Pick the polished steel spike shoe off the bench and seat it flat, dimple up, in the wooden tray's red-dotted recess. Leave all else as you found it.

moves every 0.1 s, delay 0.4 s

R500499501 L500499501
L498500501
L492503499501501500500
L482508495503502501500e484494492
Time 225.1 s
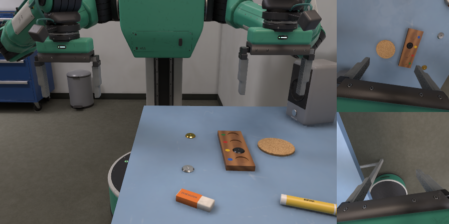C522 R443553414500600500400500501110e383531478 L551547397500600500400500502110e595527471

L472512491504503502500e477490489
L464516489504503502500e469489486
L457518488505503502500e461486485
L455518487504502501500e456481484
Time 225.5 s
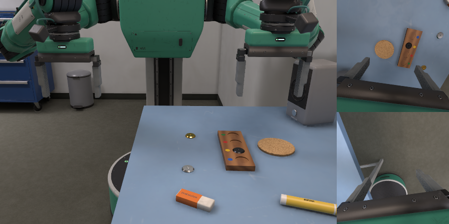C522 R443553414500600500400500501110e383531478 L548549396499600503400499504110e592526469

L455515485502501500500e452479487
L459512484e449480489
L464507484499499499500e448478493
L470501483496498499500e451480495
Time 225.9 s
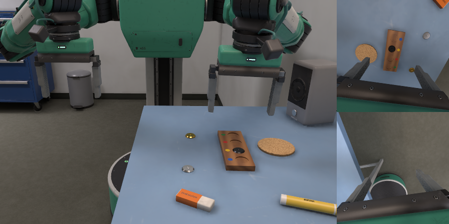C522 R443553414500600500400500501110e383531478 L530557390497599511400496508110e577520464

L476494482494497499500e455480499
Re502499499 L483490484493497499500e460483501
Re502501499 L488488487494497499500e467487502
L492490491495498499500e473491504
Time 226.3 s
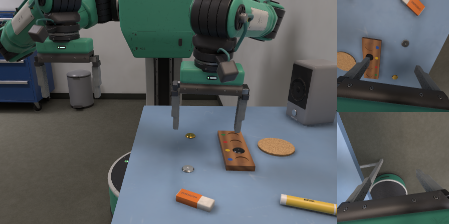C522 R443553414501600500400501501110e383531478 L514561382498600510400498507110e557511460

L496494496496499499500
L500497500
hold
hold
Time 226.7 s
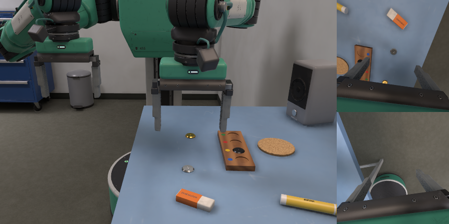C522 R443553414501600501400501501110e383531478 L507557375500600502400500502110e544504461

hold
hold
R501499501e502502498 L501499503e492502501
R501504501e502507498 L501504503e492506501
R501512501e502514499 L501512503e493514501
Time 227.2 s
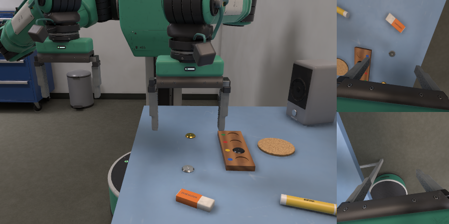C522 R443553414501600500400501501110e383530478 L507556375500600500400500502110e544504461

R501518501e502519499 L501519503e493521501
R501520501e502522499 L501521503e493524501
R500516501e502518499 L501516503e493520501
R501508501e502510499 L501507503
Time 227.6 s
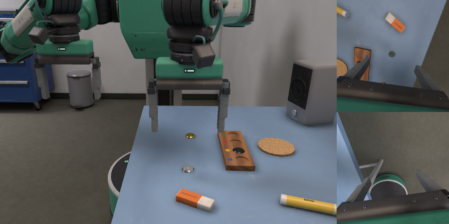C522 R443556414501600500400501501110e383533478 L507559375500600500400500502110e544506461

hold
hold
L502500503
hold
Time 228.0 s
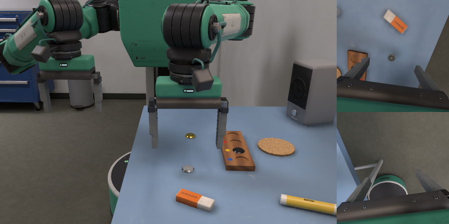C522 R443563414501600501400501501110e383541478 L507566374500600500400500502110e543514461

R500499501 L501500503500500500460
L501501503500500500460
L502505503500500500460
L502510503500500500472
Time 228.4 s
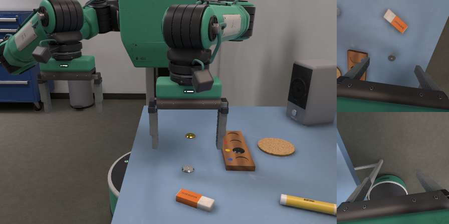C522 R443563414501600500400501501110e383541478 L507566375500600500400500502110e544514461

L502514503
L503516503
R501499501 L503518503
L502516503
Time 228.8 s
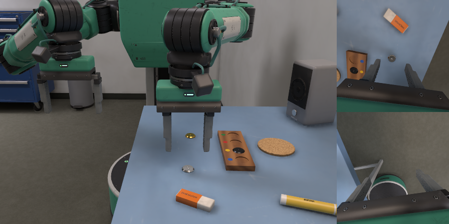C522 R443563414501600500400501501110e383541478 L507569375501600500400500502046e544515461

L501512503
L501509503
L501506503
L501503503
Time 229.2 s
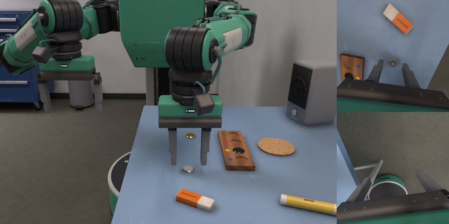C522 R443563414501600500400501501110e383541478 L508577375501600500400501502047e545520461

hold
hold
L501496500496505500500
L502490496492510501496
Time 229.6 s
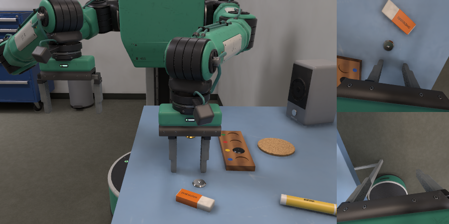C522 R443563414501600500400501501110e383541478 L508579375500600500400500502046e545521461

L505487487490513501500
L506488479489515502494
L506494474488515503500
L507499473488515503497
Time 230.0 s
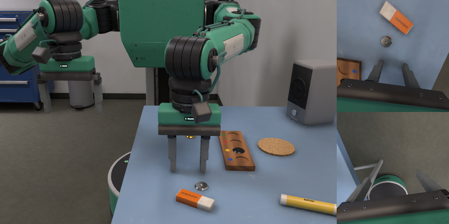C522 R443563414501600501400501501110e383541478 L508578374499600494400500509042e551521460

L506504477490513503500
L505506483492510503500
L503507492495506502500
L501506499
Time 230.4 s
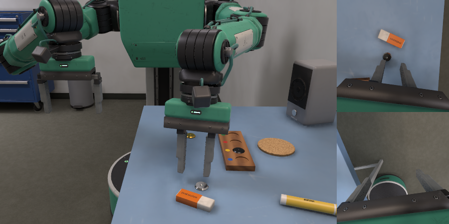C522 R443563414501600500400501501110e383541478 L510575362493597478405500532033e552520460

hold
hold
hold
hold
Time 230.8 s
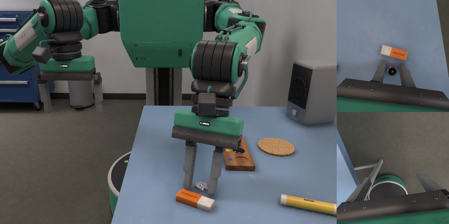C522 R443563414501600500400501501110e383541478 L512578357487595472409500541033e551523461

hold
Le495496501
hold
Le494494501
hold
Le492495501
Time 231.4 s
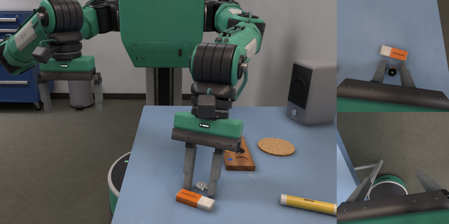C522 R443563414501600500400501501110e383541478 L511578357487595472409500541033e551522460

hold
hold
L501500503
hold
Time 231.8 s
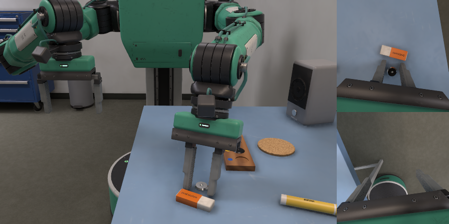C522 R443563414501600500400501501110e383541478 L511578357487595472409500541033e551519460

hold
L501500503500500500486
hold
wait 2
L501500506501500499500e496499500
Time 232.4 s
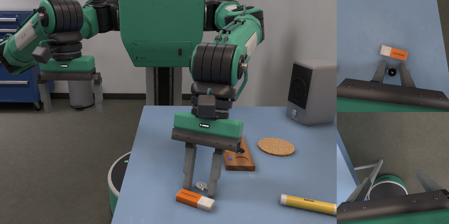C522 R443563414501600500400501501110e383540478 L511578357487595472409500541033e551518460

L501500512503500498500e499496499
L501500520507500497500
L501501528511500495500
L502501530512500494500
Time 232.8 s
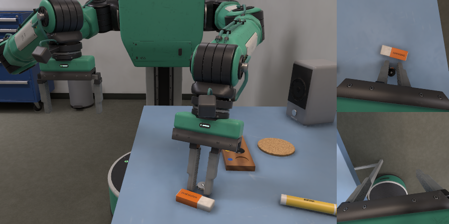C522 R443563414501600500400501501110e383541478 L511578357487595472409500541019e551518460

L502501528511500495500
L502501520508500497517
L501500510
hold
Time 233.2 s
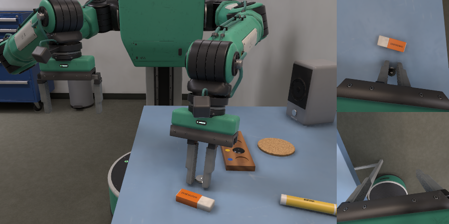C522 R443563414501600500400501501110e383540478 L511579365493598484409500541019e553515460

hold
L502500505502500499500
L504500511505500498500
L505501513505500498500
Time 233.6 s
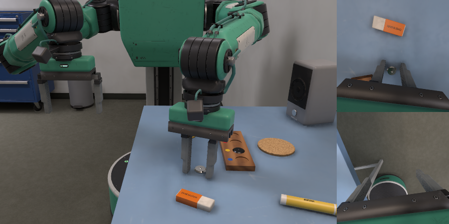C522 R443563414501600500400501501110e383540478 L512579372497600493409500541035e553515460

L505502510503500498500
L504502507502500499500
L503502504
hold
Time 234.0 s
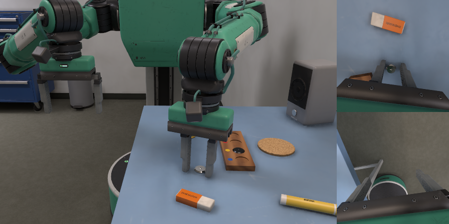C522 R443563414501600500400501501110e383540478 L512579374499600498409500541036e553515460

hold
L502502502500500500464
hold
hold
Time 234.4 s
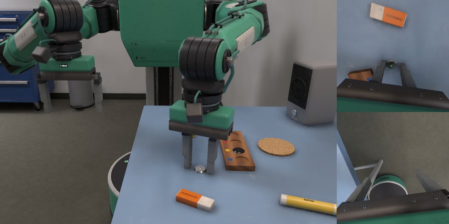C522 R443563414501600500400501501110e383540478 L513579376500600500409500541036e553515460

hold
L501499502
L501493502
L504487504
L509483509e515486500
L514485515500500500500
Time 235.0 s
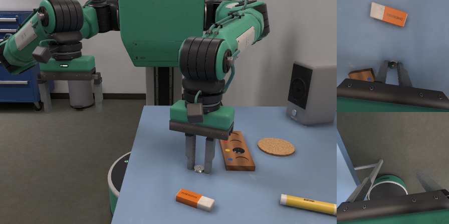C522 R443563414501600500400501501110e383540478 L513579376500600500409500541024e553515460

L520489521
L526494527
L532497532
L532498533e549491514
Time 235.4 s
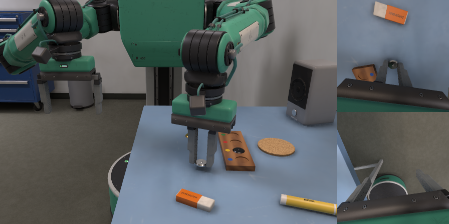C522 R443563414501600500400501501110e383541478 L516575378500600500409500541024e562509461

L528499530e538491513
L522500523e528496511
L516503517
L510505511
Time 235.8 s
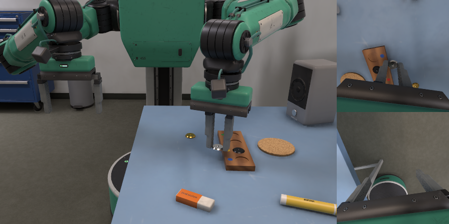C522 R443563414501600500400501501110e383541478 L527573390500600500409500541024e585503466

L505505505
L501503501
hold
hold
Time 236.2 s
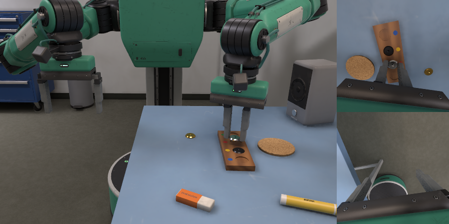C522 R443563414501600500400501501110e383541478 L536574399500600500409500541024e595502470

hold
hold
hold
L500498502
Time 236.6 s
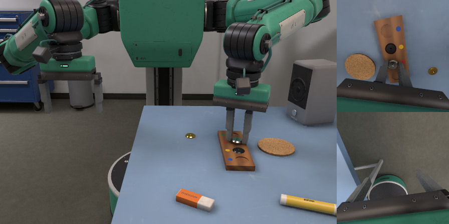C522 R443563414501600500400501501110e383541478 L537575399500600500409500541024e596503470

hold
L500498502
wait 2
L499499500
L498500499
L498502499
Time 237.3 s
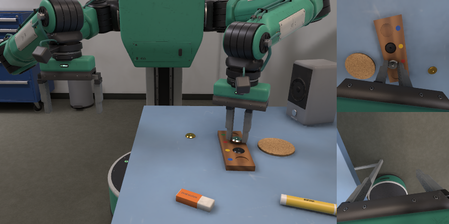C522 R443563414501600500400501501110e383541478 L537575400500600500409500541024e596502470

L499502500
L500501501
hold
hold
hold
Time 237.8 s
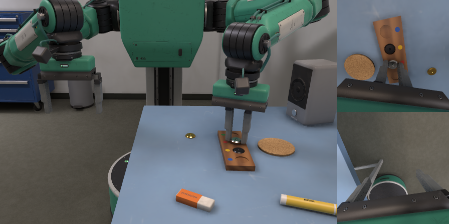C522 R443563414501600500400501501110e383541478 L536576399500600500409500541024e595503470

L500499501500500500510
L500499501500500500508
hold
hold
L500495501500500500504
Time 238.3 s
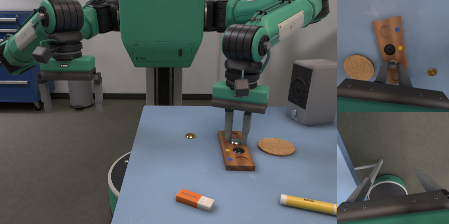C522 R443563414501600500400501501110e383541478 L536576399500600500409500541024e595503470

L500489501
L500480501499500500524
L500473502
L500469502500500500524
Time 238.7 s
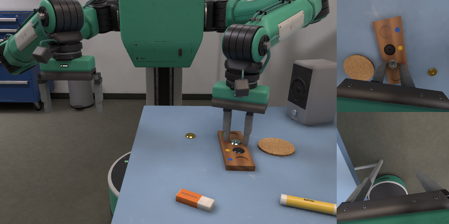C522 R443563414501600500400501501110e383541478 L536575399500600501409500541036e595503470

L500469501e495485501
L500474501
L500481501
L501489501
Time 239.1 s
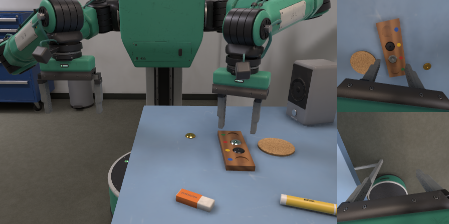C522 R443563414501600500400501501110e383541478 L536565399500600500409500541080e596499471

hold
L500498501
hold
hold
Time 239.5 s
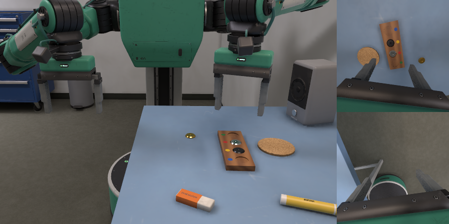C522 R443563414501600500400501501110e383541478 L536557399500600500409500541080e595494472

hold
hold
hold
hold
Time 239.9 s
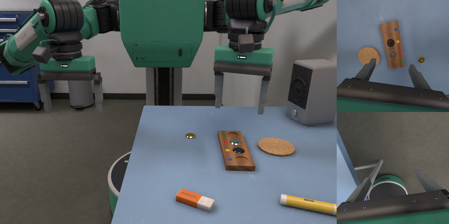C522 R443563414501600500400501501110e383541478 L536556399500600500409500541080e595494472

hold
hold
hold
hold
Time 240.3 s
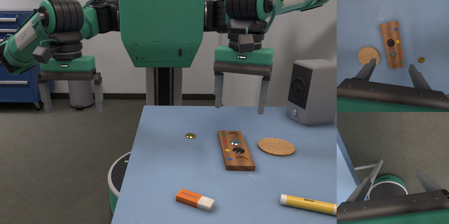C522 R443563414501600500400501501110e383541478 L536556399500600500409500541080e595494472

done
